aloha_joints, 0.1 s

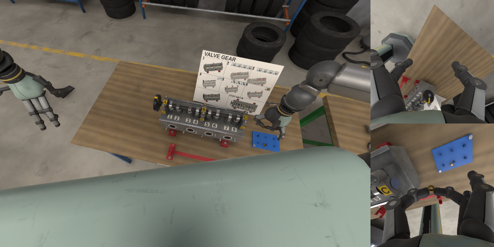R joints 86 84 -107 125 -73 -12 -106, 343 -408 178, 0 0 -100, -58 -82 0, 7, tips 0 -15 129, 23 77 145, 0 10 130, -23 78 144. L joints 124 65 -130 99 -80 12 -50, 490 452 315, 0 1 -100, 99 16 0, 83, tips 0 52 145, 23 -102 130, 0 -49 146, -23 -102 129. Torso joints 854. Base. Camera 116 -8 780, 44 -6 -90, -13 -99 0
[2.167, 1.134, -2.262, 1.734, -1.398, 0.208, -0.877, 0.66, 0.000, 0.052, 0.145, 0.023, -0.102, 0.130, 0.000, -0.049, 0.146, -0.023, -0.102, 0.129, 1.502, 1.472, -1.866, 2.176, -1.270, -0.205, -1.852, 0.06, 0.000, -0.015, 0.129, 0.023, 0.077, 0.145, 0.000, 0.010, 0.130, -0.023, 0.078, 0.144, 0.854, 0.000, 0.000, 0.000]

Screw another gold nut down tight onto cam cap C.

[2.168, 1.135, -2.262, 1.733, -1.398, 0.209, -0.878, 0.67, 0.000, 0.052, 0.145, 0.023, -0.102, 0.130, 0.000, -0.049, 0.146, -0.023, -0.102, 0.130, 1.537, 1.405, -1.814, 2.225, -1.351, -0.168, -2.031, 0.00, 0.000, -0.011, 0.127, 0.023, 0.078, 0.145, 0.000, 0.005, 0.128, -0.023, 0.077, 0.145, 0.854, 0.000, 0.000, 0.000]
